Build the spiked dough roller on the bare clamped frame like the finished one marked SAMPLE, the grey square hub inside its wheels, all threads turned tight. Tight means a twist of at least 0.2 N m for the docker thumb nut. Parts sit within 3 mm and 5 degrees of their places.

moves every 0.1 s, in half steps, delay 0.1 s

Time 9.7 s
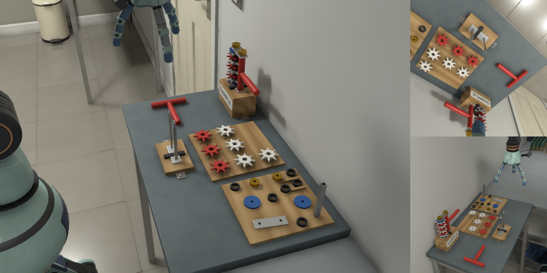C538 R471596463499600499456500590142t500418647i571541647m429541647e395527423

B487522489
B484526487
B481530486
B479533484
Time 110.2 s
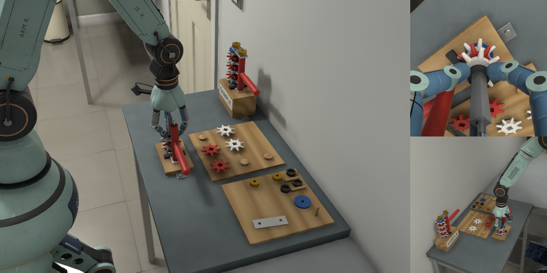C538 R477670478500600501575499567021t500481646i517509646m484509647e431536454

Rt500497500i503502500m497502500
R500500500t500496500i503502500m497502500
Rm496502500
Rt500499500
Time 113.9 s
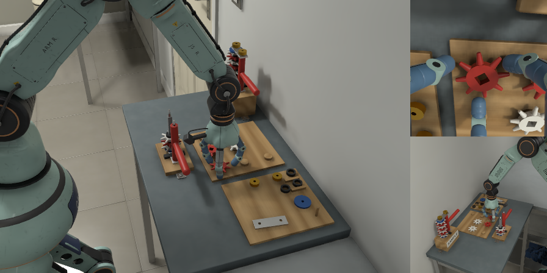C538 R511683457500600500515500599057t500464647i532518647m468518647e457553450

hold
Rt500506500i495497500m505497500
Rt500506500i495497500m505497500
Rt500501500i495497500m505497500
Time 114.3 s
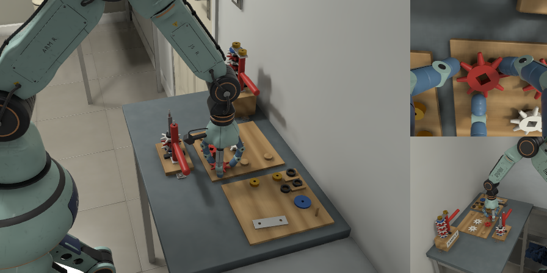C538 R511683457500600500515500599046t500470647i528516647m473515647e457553450

Ri499499500m505497500
Rm506497499
Ri500499499m506497499
Rm506497499
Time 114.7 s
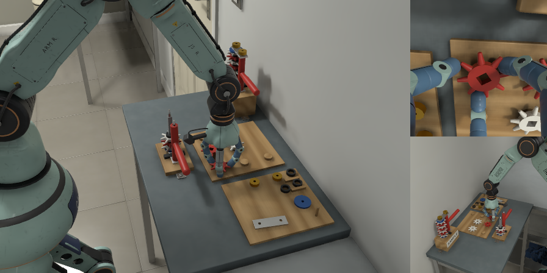C538 R511683457500600500515500599041t500470647i527516647m479512647e457553450

Rm505498500
Rm505498500
Rt500502499m502500499
Rt500505498i494498498m505498497
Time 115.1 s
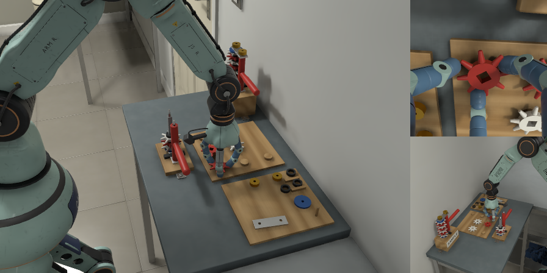C538 R511683457500600500515500599039t500470647i529515647m482510647e457553450

Rt500504499
hold
hold
hold
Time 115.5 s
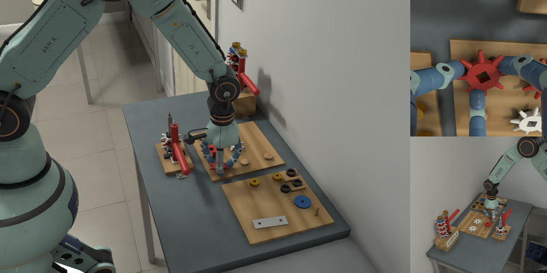C538 R511683457500600500515500599035t500475646i528515646m482508646e457553450

hold
R500480500500502500500
R500456500500506500500
R496432502500514500500
R489416507502520501500
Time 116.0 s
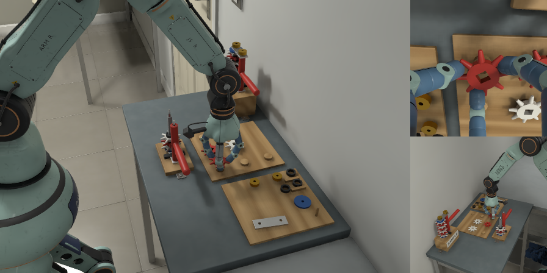C538 R511677457500600500518500598035t500475646i528515646m482508646e454551449

R474410515502524501500
R460416522500528500500
R445426532499528502500
R433436539501526503500
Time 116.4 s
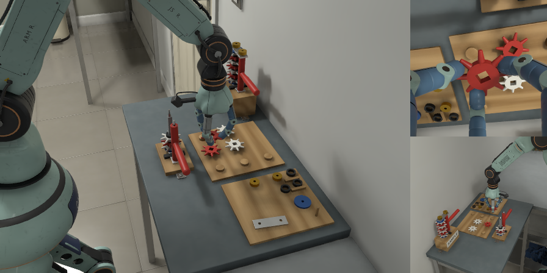C538 R504658461501600500537500593035t500475646i528515646m482508646e441541448

R426446543502528501500
R423454544502528501500
R419462546501526503500
R423472544501524503500
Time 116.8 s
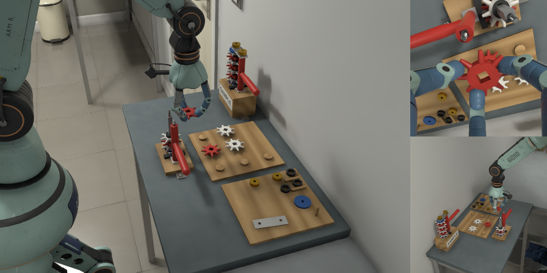C538 R488647471501600500555499584035t500475646i528515646m482508646e424533447

R444498533501518503500
R466520521501510503500
R484520511
R496508502
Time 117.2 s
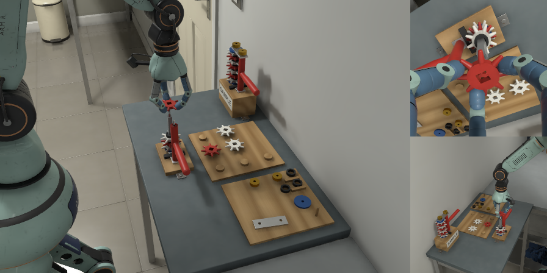C538 R478647477500600500564500577035t500475646i528515646m482508646e417530447

R498502499
hold
R500502500
R500510500499500497500
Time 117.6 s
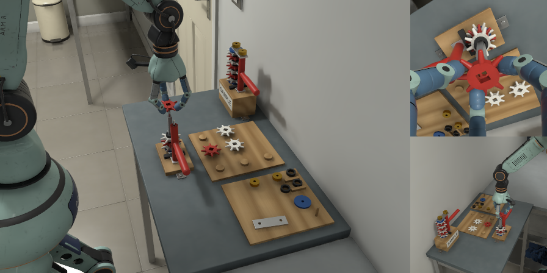C538 R477647477500600500564500577035t500475646i528515646m482508646e417530447

R499518502
R499526502498500499500
R500532500
R500528500
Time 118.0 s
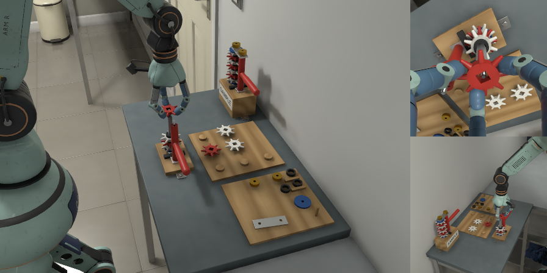C538 R477652477501600499564500577035t500475646i528515646m482508646e419531448

R500524500
R500522500
R501526498
R501540498501502498500i495498499
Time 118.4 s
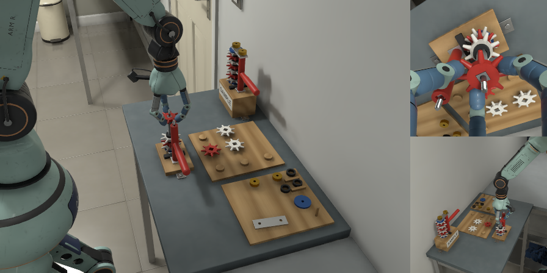C538 R477657477501600499564500577035t500475646i528515646m483508646e423532450

R500552500501504498500
R498550499500504500500
R500540500m504500499
R500522500500502500500t500498500i497499499m500502500
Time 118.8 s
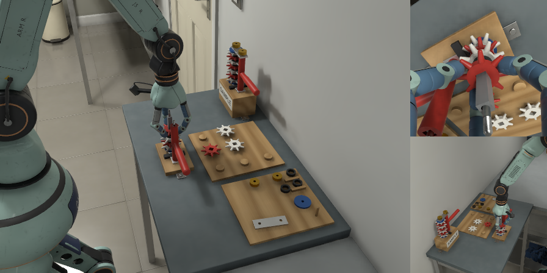C538 R477668477501600499566500575035t500475646i528515646m483508646e429535453

Rt500494501i500501500m493506501
Rt500492501i502503500m488509501
Rt500493501m488509501
Ri502502500
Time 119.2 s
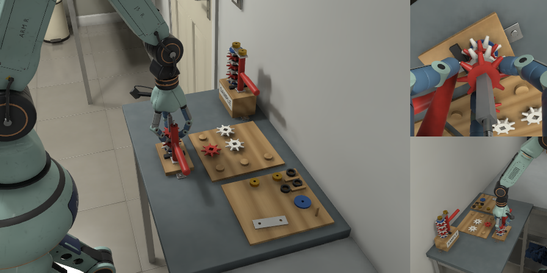C538 R477669477501600499566500575047t500468647i529516646m475514647e431537454

Ri502501500m497502500
Ri501500500
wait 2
R500474500
R500448500t500507500i495497500m506497500
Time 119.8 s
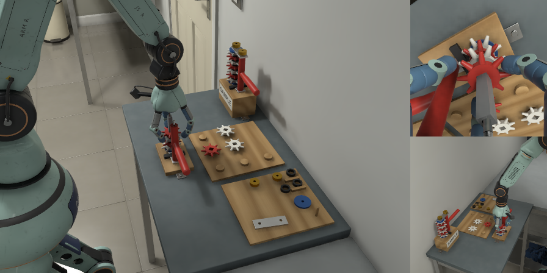C538 R477669477501600499566500575054t500466647i530517646m470518647e431537454

R500424500t500512500i490494500m510494500
R503412499t500503499i498499500m502499499
R520414494t500504499i495497499m506496498
R545432488t500503500i496498500m504498500
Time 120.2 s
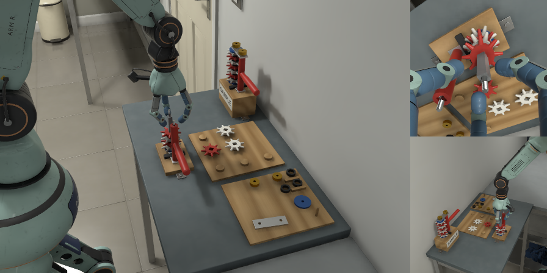C538 R477654477502600499566499575039t500474647i524514647m476514647e421532449

R571476481t500504499i496498499m504498499
R587516474t500503499i497498499m503498499
R595536472500502500500t500501500i499499500m501499500
R592540473t500502500i497498500m503498500
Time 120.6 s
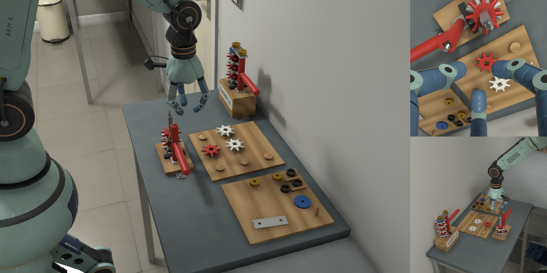C538 R491647473501600500566500575031t500477646i521512646m480512645e425533449

R592542473
R592542473t500501500i499500500m501500500
R591540475t500498501i501501501m498501501
R591540475500502500500t500498501
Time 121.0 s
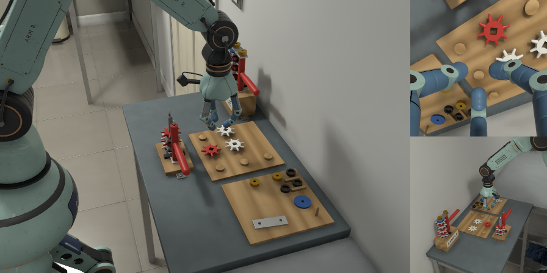C538 R511656467500600500567500574026t500479646i518510646m482510646e443542450

R592542473
R592542473499502497500
R592540473
R591540475
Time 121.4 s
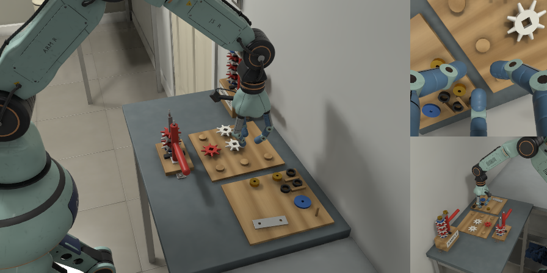C538 R531664461500600500568500574029t500477647i519511647m481511646e459555450

R590540474
R586538476
R572532479501502498500
R552526485
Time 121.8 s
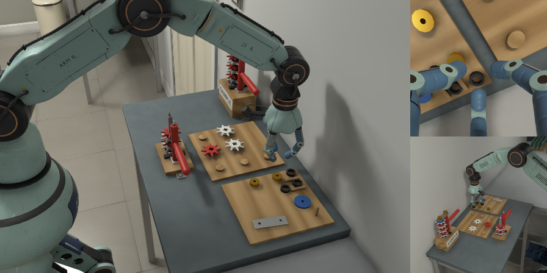C538 R550672455500600500568500573029t500477647i519511647m480511646e472572448

R529514492
hold
hold
hold
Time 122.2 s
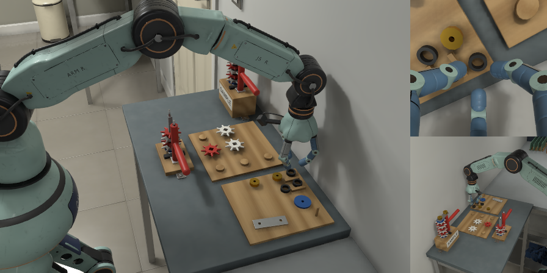C538 R557675453500600500568500573029t500477647i519511647m480511646e477581447

R500518500
R498536499
R498540499
R500532500
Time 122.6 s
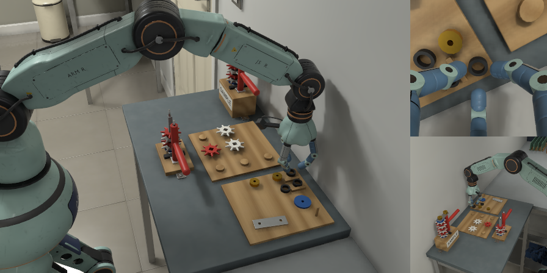C538 R557679453500600500568500573029t500477647i519511647m480511646e478582447

R500520500
hold
hold
Rt500505500i496497500m504498500
hold
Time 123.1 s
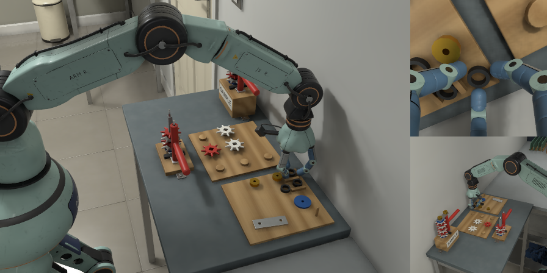C538 R557684453500600500568500573029t500477647i519511647m480511646e479584447

Rt500505500i495497500m504498500
Rt500505500i495497500m504497500
Rt500503499i496498498m503498498
Rt500503498i495498497m504497497
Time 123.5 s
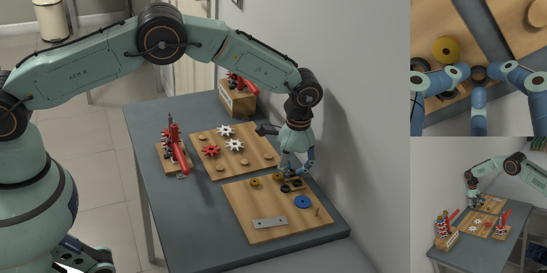C538 R557684453501600500568500573021t500482647i516509648m483510647e478584447

hold
Ri496498498m504498498
hold
hold
R497480501
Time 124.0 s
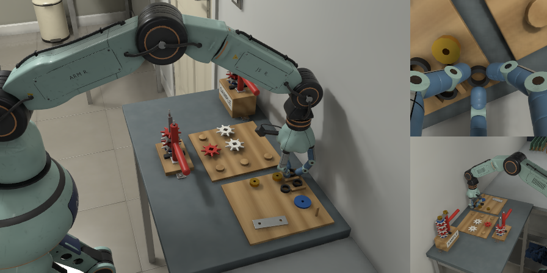C538 R557684453501600500568500573021t500482646i516509647m484509646e479584447

R492458502
R473440509
R453436515
R430444522
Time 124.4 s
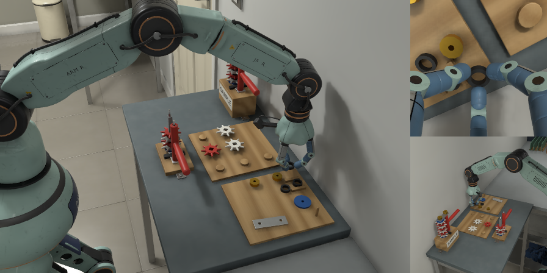C538 R555676454501600500568499573021t500482646i516509647m484509646e475577447

R415456527
R409464528
R408466527
R407464529
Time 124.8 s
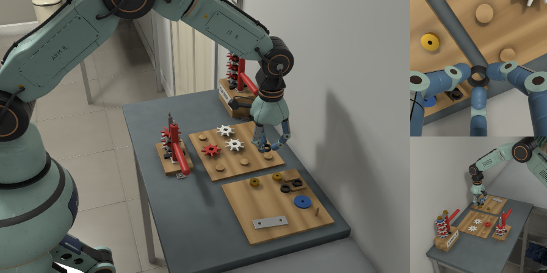C538 R538666459502600500568499573021t500482646i516509647m484509646e463559449

R409464528
R409466528
R407466529
R407464529
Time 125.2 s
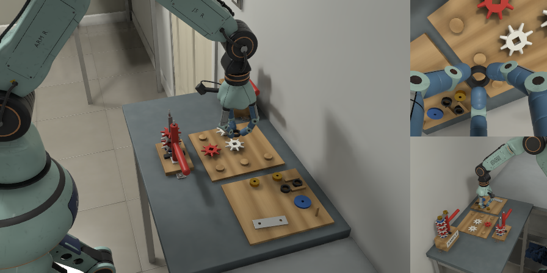C538 R518658465502600500569499573021t500482646i516509647m484509646e447546451

R408464530
R409466528
R409466528
R409468528
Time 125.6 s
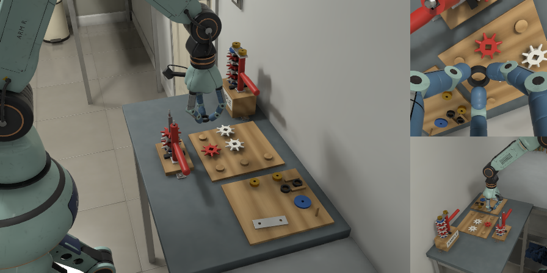C538 R497651472502600500568499573021t500482646i516509647m484509646e431536450

R415474527
R432490521
R453504515
R476506508i497497498m503498499
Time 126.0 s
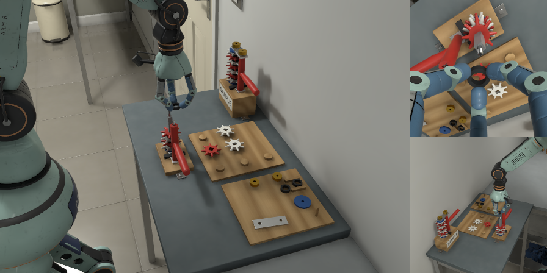C538 R480646477502600500568499573021t500482646i516509647m484509646e417530447

hold
hold
hold
R500512500
